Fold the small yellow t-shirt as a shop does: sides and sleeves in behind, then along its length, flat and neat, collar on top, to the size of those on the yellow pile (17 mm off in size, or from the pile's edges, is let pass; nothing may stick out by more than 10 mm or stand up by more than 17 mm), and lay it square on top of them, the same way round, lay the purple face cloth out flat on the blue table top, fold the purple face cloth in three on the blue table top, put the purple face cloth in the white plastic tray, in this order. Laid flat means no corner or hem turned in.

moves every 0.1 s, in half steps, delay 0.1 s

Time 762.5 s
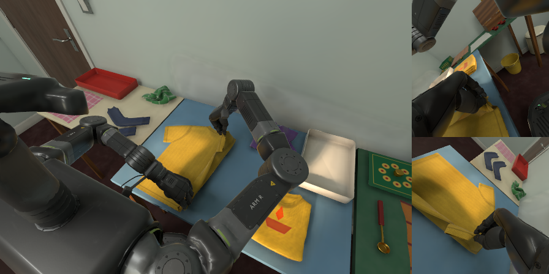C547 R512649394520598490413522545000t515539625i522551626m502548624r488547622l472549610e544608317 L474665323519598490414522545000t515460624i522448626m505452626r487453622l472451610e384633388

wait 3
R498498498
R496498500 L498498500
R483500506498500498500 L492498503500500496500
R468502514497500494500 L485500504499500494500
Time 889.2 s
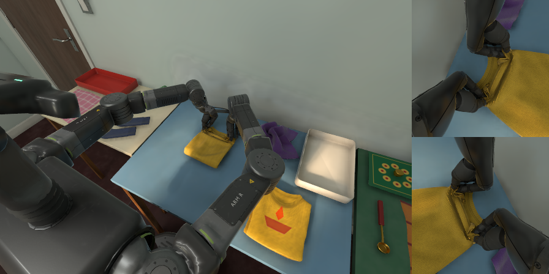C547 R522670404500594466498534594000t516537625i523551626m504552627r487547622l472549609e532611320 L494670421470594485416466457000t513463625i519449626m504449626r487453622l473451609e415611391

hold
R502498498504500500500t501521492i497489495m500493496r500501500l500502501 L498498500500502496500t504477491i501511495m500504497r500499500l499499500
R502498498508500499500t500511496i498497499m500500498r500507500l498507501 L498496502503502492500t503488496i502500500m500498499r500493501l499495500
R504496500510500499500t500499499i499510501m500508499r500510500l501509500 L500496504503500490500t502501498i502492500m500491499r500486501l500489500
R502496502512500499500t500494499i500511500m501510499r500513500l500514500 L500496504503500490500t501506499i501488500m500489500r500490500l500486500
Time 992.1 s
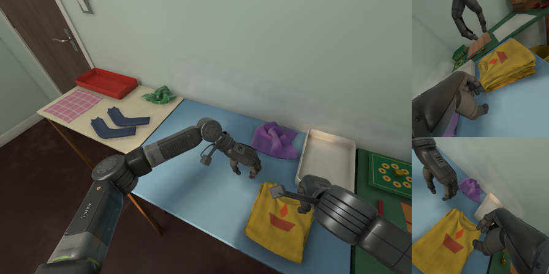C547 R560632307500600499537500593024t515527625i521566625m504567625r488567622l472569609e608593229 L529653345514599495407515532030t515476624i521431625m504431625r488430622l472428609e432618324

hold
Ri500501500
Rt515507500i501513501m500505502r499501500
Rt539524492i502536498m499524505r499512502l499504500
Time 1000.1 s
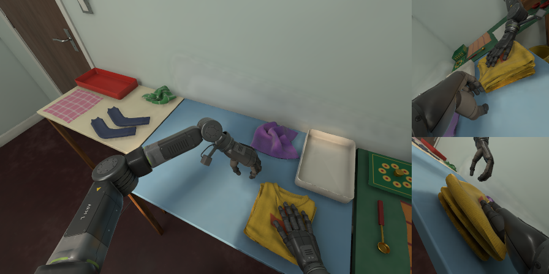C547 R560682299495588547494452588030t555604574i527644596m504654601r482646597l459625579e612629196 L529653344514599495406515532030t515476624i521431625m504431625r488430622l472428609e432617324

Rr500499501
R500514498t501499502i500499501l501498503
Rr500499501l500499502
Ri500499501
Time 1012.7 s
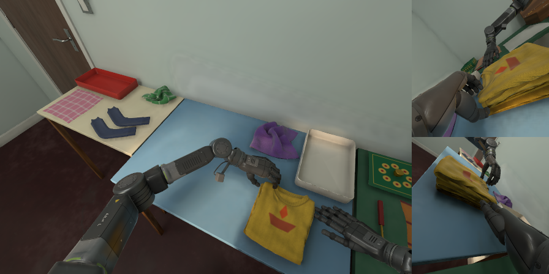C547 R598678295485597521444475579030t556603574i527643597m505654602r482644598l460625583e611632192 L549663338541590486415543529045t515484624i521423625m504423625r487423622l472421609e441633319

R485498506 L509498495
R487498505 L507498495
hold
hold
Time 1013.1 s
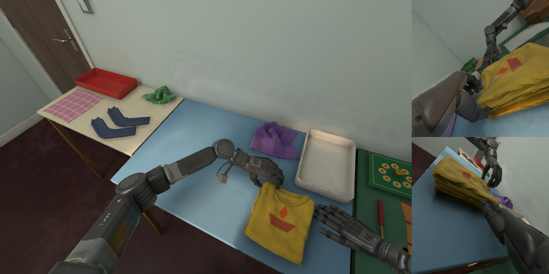C547 R596678296485597521444474579030t556603574i527643597m505654602r482644598l460625583e610632192 L550663338541590486415543529046t515484624i521423625m504423625r487423622l472421609e443633319

Lt501499500
Lt501498500
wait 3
Le500494502
L498498498
Lt501498500
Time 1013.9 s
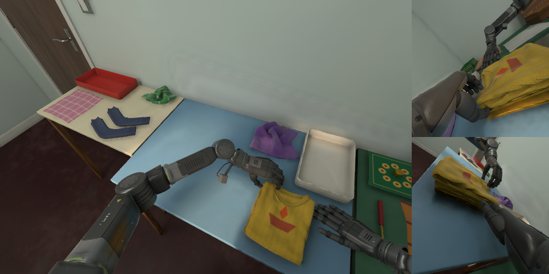C547 R596678296485597521444474579030t556603574i527643597m505654602r482644598l460625583e610632192 L550663337541590486415543529045t515484624i521423625m504423625r487423622l472421609e442633319

hold
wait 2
R518488488498506498500 L466490514502500502500t500498500i500501500m500501500r500504500l500504500
R533472478496512498500 L438484527503498506500t500493499i500503500m500502499r500506500l500506500
R521440478496522498500 L428474530505498511500t501488498i500506499m500504499
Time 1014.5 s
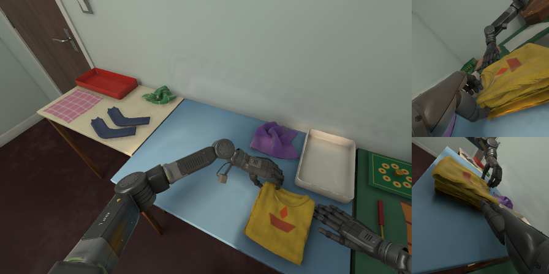C547 R599677295486597520446476580030t556603574i527643597m505654602r482644598l460625583e611630190 L547662339540591487414542529043t515482624i521424625m504424625r488425622l472423609e438631320

R493414487494528497500 L440468517504498515500t501486497i500508499m500505499r500504500l500503500
R477404493493534495500 L450468512506498519500t500504501i500499501m500500501r500497500l500497500
R472410499492534497500 L456474511506496519500i500497501e474458513
R470422502492534499500 L462480512504496515500
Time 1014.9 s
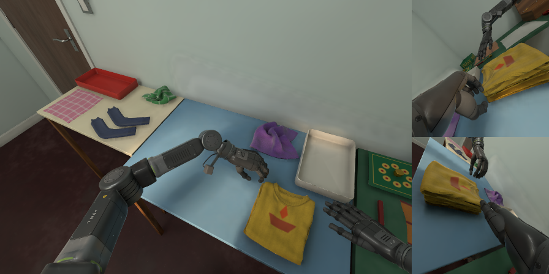C547 R598661292493598518462480590030t556603574i527643597m505654602r482644598l460625583e614621185 L535657343530595491410531529032t516474623i521428625m504427625r487427622l472425609e431625322

R469430506492534501500 L464480514503496512500m500499500
R465436508492534501500 L466482512503496510500
R460440511490534501500 L466484512503496510500
R456444515490534499500 L468484512503496510500
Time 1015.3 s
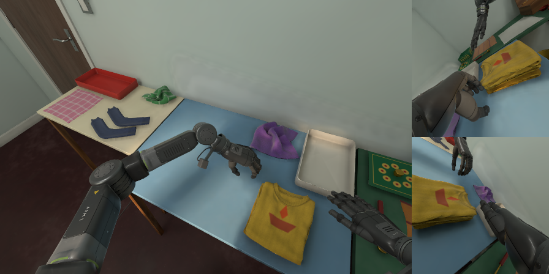C547 R592648293496599514484486598030t556603574i527643597m505654602r482644598l460625583e615618189 L528654346522597494407523527040t515480625i521426626m504425626r487425622l472424609e427620323

R452446518490534499500e502488565 L471484511503496512500
R449450520492534501500 L473486511503494512500
R447452522492534501500 L475488509503494510500
R443460526490534501500 L479490508503496510500
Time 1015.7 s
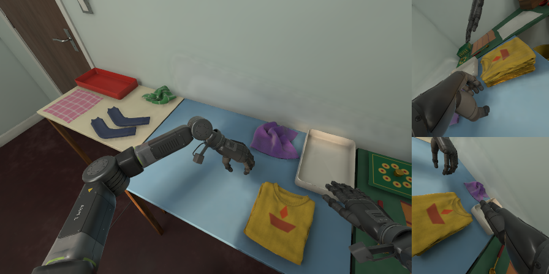C547 R583638297499600508508492599030t556603574i527643597m505654602r482644598l460625583e615616204 L522651348514599496404515524040t515480625i521426626m504425625r487425622l472424609e425616324

R440464529490534499500 L481490508505496511500
R438472533490534499500 L485494506503496510500
R440478533492532499500 L487494505503496510500
R457486521494520499500
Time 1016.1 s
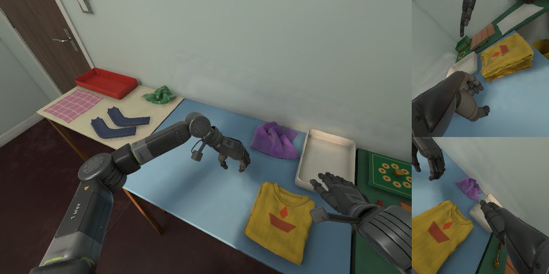C547 R571632303500600501532499595030t556603574i527643597m505654602r482644598l460625583e609613224 L518650350507600498403508521040t515480625i521426626m504425625r487425622l472424609e424614324

hold
hold
hold
hold
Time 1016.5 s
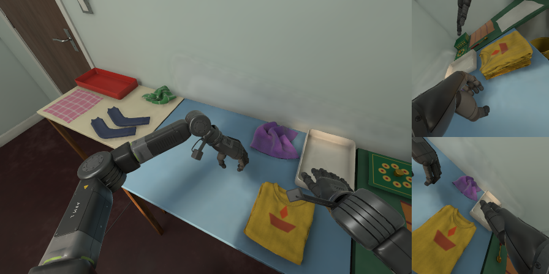C547 R568631305501600499537500593030t556603574i527643597m505654602r482644598l460625583e608613228 L518650350505600499402505521040t515480625i521426626m504425625r487425622l472424609e424613324

hold
hold
Rt510493504i499496505m500497502
Rt522468521i498489512m500489510r501495506l501499502
Rt514438538i496474521m499475518r503487512l504493508
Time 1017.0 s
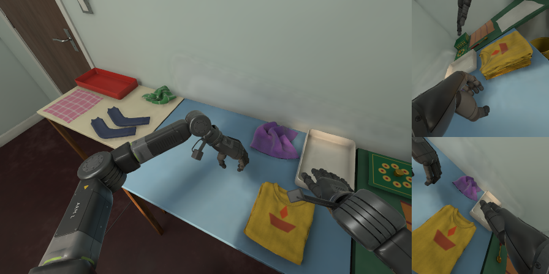C547 R568631305500600499537500593032t561600577i526641600m505651604r482644598l460625583e608613228 L518650351505600499402505521040t515480625i521426626m504425625r487425622l472424609e424613324

Rt479415545i496472520m499463519r504473519l507490511
Rt441414530m500466513r504470517l509484515
Rt450444512i498486507m500479505l507489510
Rt467471498m500491501r501488505l504494505
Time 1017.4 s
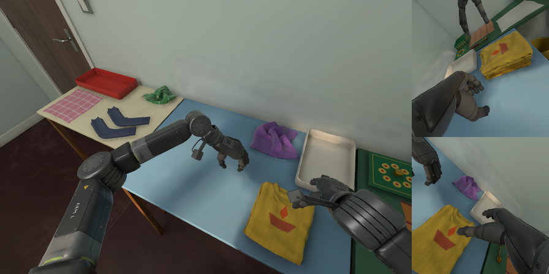C547 R568631305500600500537500593092t537505626i522612621m504611625r487614619l469611598e608613228 L518650351505600499402505521040t515480625i521426626m504425625r487425622l472424609e424613324

Rt487490497l502496503
Rr500498501
B504506500
B511515500
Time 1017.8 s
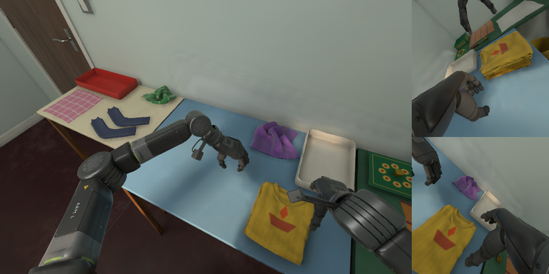C547 R568631305500600500537500593096t516488623i521606624m504606625r487607622l471605602e607613229 L518650351505600499402505521040t515480625i521426626m504425625r487425622l472424609e424613325

B520526501
B527535501
B532544501
R498498504 B536549501
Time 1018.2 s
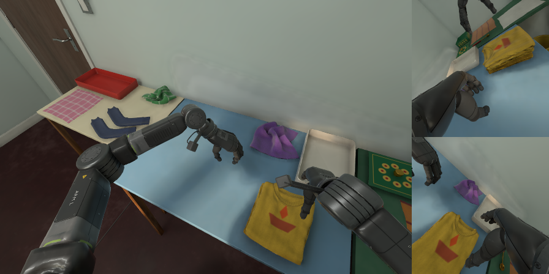C547 R561631318500600500537500593096t515488623i521606624m504606625r487607622l472605602e600613245 L511650364505600499402505521040t515480625i521426626m504425625r487425622l472424609e416613340

B538551502
B539551502
B536548501
B532544501
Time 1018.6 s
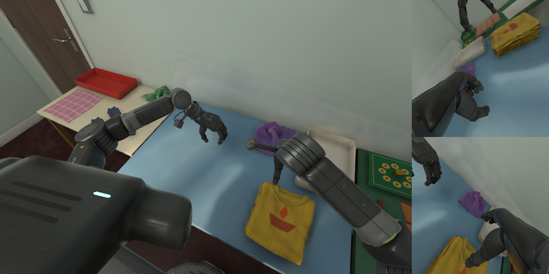C547 R549631344500600499536500593096t515488623i521606624m504606625r487607622l472605602e588613269 L499650389505600499402506520040t515480625i521426626m504425625r487425622l472424609e404613364

B527537501
B521528501
B513517500
hold
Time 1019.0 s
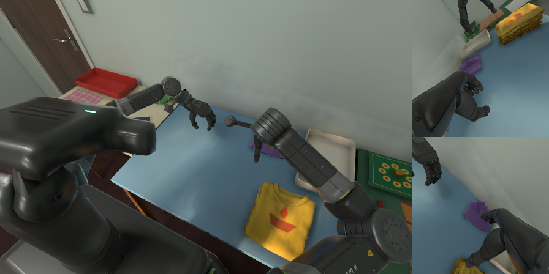C547 R540631360501600499536500593096t515488623i521606624m504606625r487607622l472605602e582613283 L490650406506600499402506520040t515480625i521426626m504425625r487425622l472424609e397613378

hold
hold
hold
hold
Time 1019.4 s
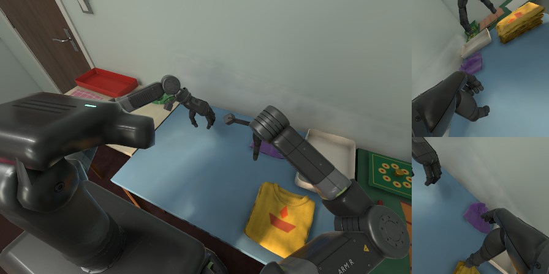C547 R541631359500600500536500593096t515488623i521606624m504606625r487607622l472605602e581613283 L491650405505600499402505520040t515480625i521426626m504425625r487425622l472424609e397613378

hold
hold
hold
hold
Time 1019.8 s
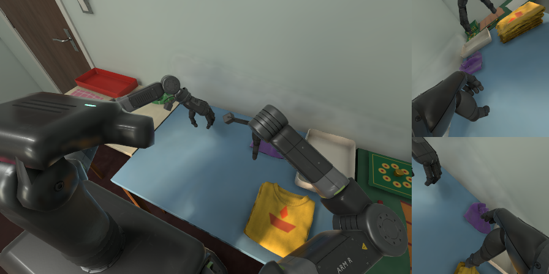C547 R540631360500600499536500593096t515488623i521606624m504606625r487607622l472605602e581613284 L490650406505600499402506520040t515480625i521426626m504425625r487425622l472424609e397613378

hold
hold
hold
hold
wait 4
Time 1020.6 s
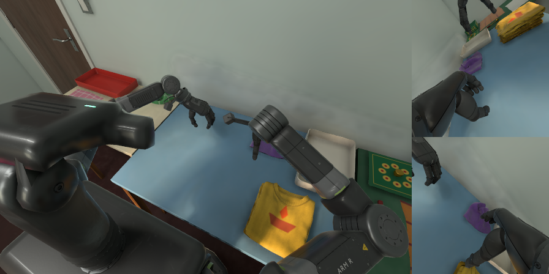C547 R541631360500600500536500593096t515488623i521606624m504606625r487607622l472605602e581613284 L490650406505600499402505520040t515480625i521426626m504425625r487425622l472424609e397613378

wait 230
R522502523502488500500
R543506547502476500500
R556514559502470500500
R554520559502470500500
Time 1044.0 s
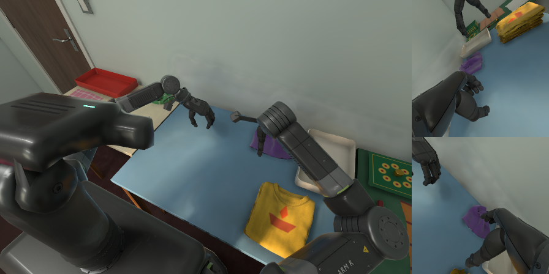C547 R547632368500600500524500597096t515488623i521606624m504606625r487607622l472605602e582614283 L490650406505600499402505520040t515480625i521426626m504425625r487425622l472424609e397613378

R552526556504470500500
R550530554504468500500
R549534550504468498500
R549538550504470498500
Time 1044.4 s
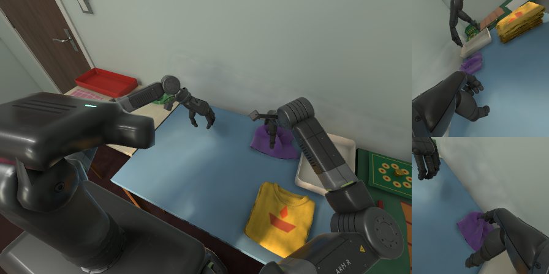C547 R557639379500600501502499600096t515488623i521606624m504606625r487607622l472605602e580616284 L490650406505600499402505520040t515480625i521426626m504425625r487425622l472424609e397613378

R547540548504470500500
R543544545504472500500
R541552543504474500500
R540558541504476500500
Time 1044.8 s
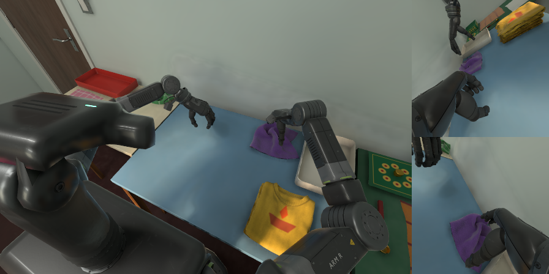C547 R566648389499600503483497598096t515488623i521606624m504606625r487607622l472605602e577619289 L490650406505600499402505520040t515480625i521426626m504425625r487425622l472424609e397613378

R538568539504476500500
R533568532504478498500
R520548518
hold
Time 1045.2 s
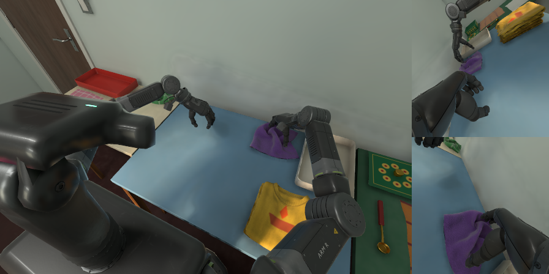C547 R573661396498600504469495595096t515488623i521606624m504606625r487607622l472605602e571623296 L490650406505600499402505520040t515480625i521426626m504425625r487425622l472424609e397613378

hold
hold
R500498498500498500500
hold
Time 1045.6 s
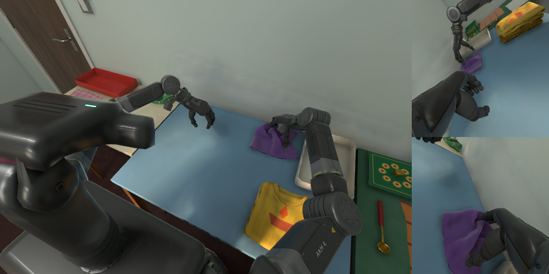C547 R573661396499600505469495595096t515488623i521606624m504606625r487607622l472605602e571623296 L490650405505600499402505520040t515480625i521426626m504425625r487425622l472424609e397613378

R498496500500500500500
R498496498
hold
hold
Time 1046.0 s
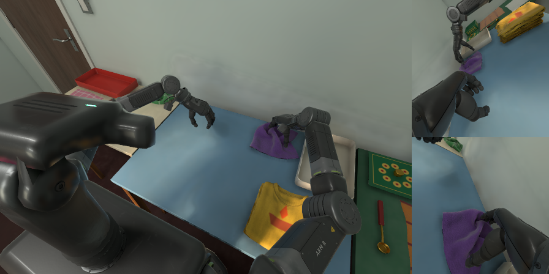C547 R573661396499600505469495595096t515488623i521606624m504606625r487607622l472605602e571623296 L490650406505600499402505520040t515480625i521426626m504425625r487425622l472424609e397613378

R498502498
R498506498
R498510498
R500510498
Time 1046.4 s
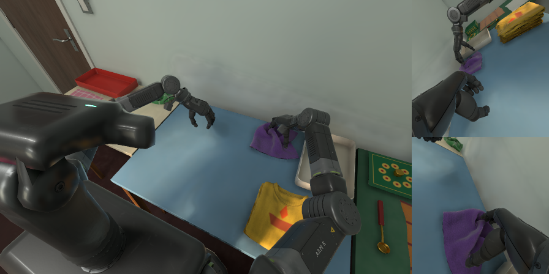C547 R573662396499600505469495595096t515488623i521606624m504606625r487607622l472605602e571623296 L490650406505600499402505520040t515480625i521426626m504425625r487425622l472424609e397613378

R500510498
R498510498
R498510498
R500510498
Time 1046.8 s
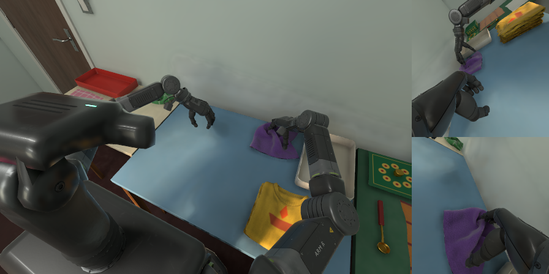C547 R573665396498600505469495595096t515488623i521606624m504606625r487607622l472605602e570625296 L490650406505600499402505520040t515480625i521426626m504425625r487425622l472424609e397613378

R500510498
R498510498
R498510498
R500508498
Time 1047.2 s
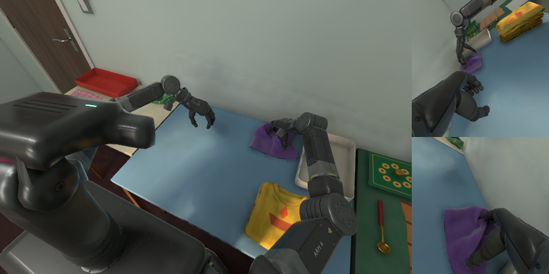C547 R573668396498600505469495595096t515488623i521606624m504606625r487607622l472605602e570626296 L490650406505600499402505520040t515480625i521426626m504425625r487425622l472424609e397613378

R500510498
R498510498
R498510498e500498502
R498510498
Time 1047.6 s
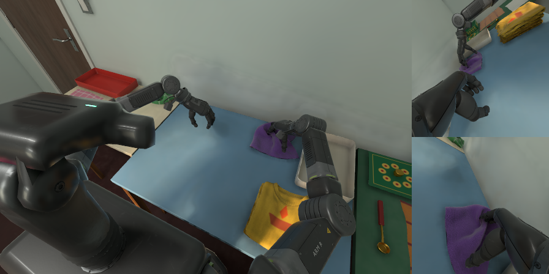C547 R573670396498600505469495595096t515488623i521606624m504606625r487607622l472605602e570626296 L490650406505600499402505520040t515480625i521426626m504425625r487425622l472424609e397613378

R500510498
R500510498
R500510498
R498510498
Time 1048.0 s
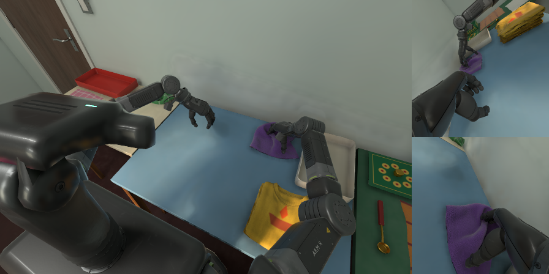C547 R573672396498600505469495595096t515488623i521606624m504606625r487607622l472605602e570627296 L490650406505600499402505520040t515480625i521426626m504425625r487425622l472424609e397613378

R498510498
R498510498
R498510498
R498510498
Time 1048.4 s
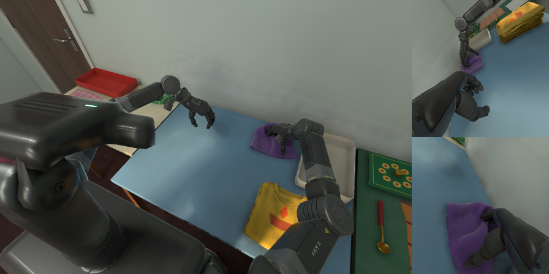C547 R573675396498600505469495595096t515488623i521606624m504606625r487607622l472605602e569628296 L490650406505600499402505520040t515480625i521426626m504425625r487425622l472424609e397613378

R500506498
Rm500500501r500499500
hold
hold
R491504491500504500500 L478498497500494502500
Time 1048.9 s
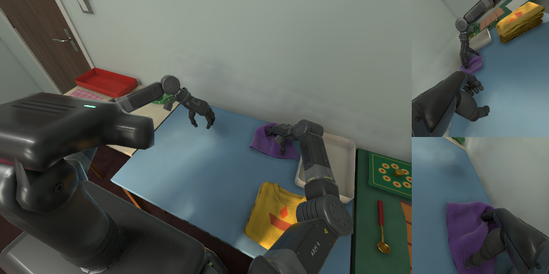C547 R573675396498600505469495595096t515488623i521606624m504606626r487607622l472605602e569628296 L490650405505600499402506520040t515480625i521426626m504425625r487425622l472424609e397613378

R482506484502508500500 L454498495500490502500
R474506479502512502500 L440498493502486502500
R472504479500516502500 L442498493500486502500
R468504482500520502500t503501500m501499500 L444500493500488502500
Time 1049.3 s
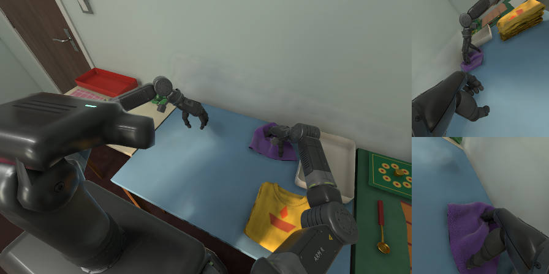C547 R569675393499600506476493597096t513487622i521606624m504607626r487607622l472605602e572631290 L480650405504600500401504512040t515480625i521426626m504425625r487425622l472424609e386613376

R465506486500522500500 L449500492500488502500
R463504488500524500500t504501500 L449500490500488500500
R461504487500524500500t504502501 L449500490500488500500
R459504487502524502500t504503501 L453500490500488500500
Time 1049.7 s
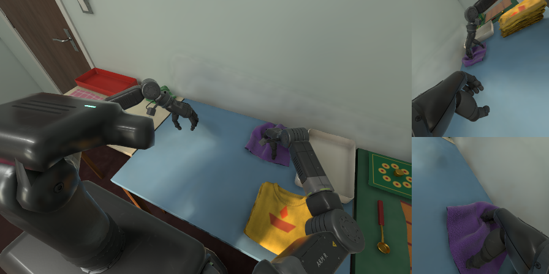C547 R562675391500600506491494599096t515487622i521606624m504607625r487607622l472605602e573632287 L470651403504600500400504503040t515480625i521426626m504425625r487425622l472424609e376613372

R459504489502524502500t503504501 L457500491500488502500
R463504490500524500500t503505501 L463500492500488502500
R463504492500524500500 L467500490500488502500
R465506492500524500500m500499499 L471498491500490500500
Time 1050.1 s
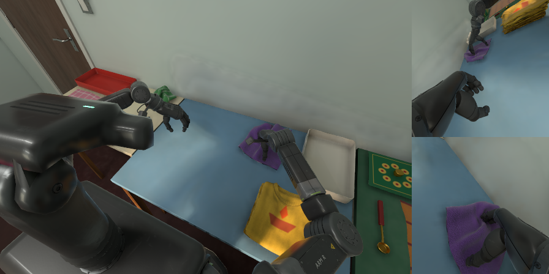C547 R555675390501600506508494599096t515491623i521606624m504607625r487607622l472605602e572635286 L462651402503600500400503495040t515480625i521426626m504425625r487425622l472424609e368612368

R465506492500524500500e489510507 L473498491500492500500
R465504492502526500500 L475498491500492500500
R464504494502526500500 L475500491500492502500
R466506494502524500500 L477500491500492502500
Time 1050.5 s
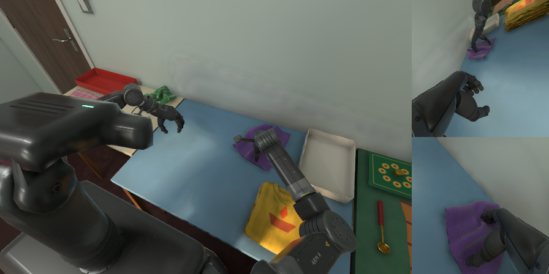C547 R549675389502600506525493597096t515491623i521606624m504606624r487607622l472605602e570637288 L456651400503600500401503489040t515480625i521426626m504425625r487425622l472424609e362611365

R466506494500524500500m500500501 L479498491500492500500
R466504494500524500500t503501500 L481498492500492500500
R464504494502524500500 L481498492500492500500
R466504494502524500500t504501500 L481498492500492500500
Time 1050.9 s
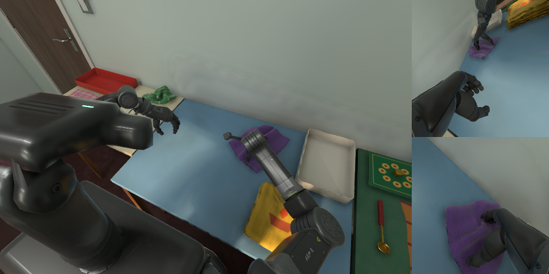C547 R542675388503600506540494592096t515492623i521606624m504607625r487607622l472605602e566639292 L452651399502600500401502483040t515480625i521426626m504425625r487425622l472424609e358610362

R466504494500524500500t503501501 L483498492500492500500
R466506494500524500500t503501501 L483498492500492502500
R466504494500524498500 L485498492500492502500
R464504494502524498500t502500500 L485498490500492500500
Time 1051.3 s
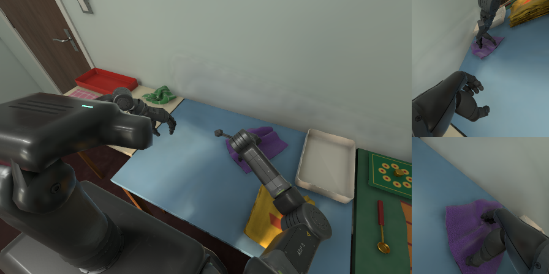C547 R536675388503600505554494584096t516492623i521606624m504607625r487607622l472605602e560641296 L448652398502600500403502478040t515480625i521426626m504425625r487425622l472424609e355609359

R464506494502524500500 L485498490500494500500
R464506494500524500500 L485498490500494500500
R464506494500526500500e467504526 L487498490500494502500
R464504494500526498500m499499500 L487498492500494502500
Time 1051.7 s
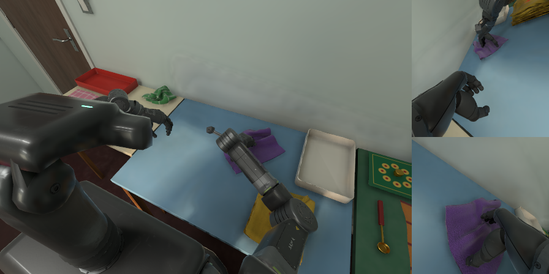C547 R529675387504600505567494574096t516491623i521606624m504607625r487607622l472605602e554643301 L445652396502600500404502473040t515480625i521426626m504425625r487425622l472424609e352608356

R466504494500524498500 L487496490500494502500
R464504494500524498500 L487496492500494500500
R464504494500524498500 L487498490500494500500
R464504494500524498500 L487498490
